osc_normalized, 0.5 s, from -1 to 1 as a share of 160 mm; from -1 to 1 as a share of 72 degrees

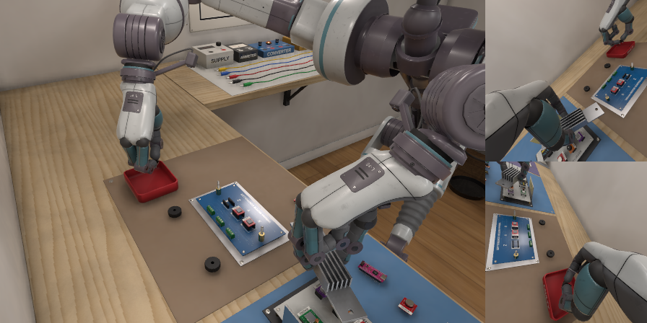R 692 -287 911, -13 -9 -99, 82 56 -16, 0, tips 24 41 134, 27 67 137, 9 55 79. L 683 123 958, 0 1 -100, -85 53 0, 15, tips 22 -33 153, 23 -81 155, 9 -56 79. Camera 985 247 1322, -60 -56 -57, -69 72 2

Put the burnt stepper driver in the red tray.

[0.010, -0.051, -0.097, -0.004, 0.011, 0.027, 1.00, 0.000, 0.000, 0.000, 0.000, 0.000, 0.000, 0.000, 0.000, 0.000, 0.000, -0.001, 0.000, 0.000, 0.000, 0.000, 1.00, 0.000, 0.000, 0.000, 0.000, 0.000, 0.000, 0.000, 0.000, 0.000]
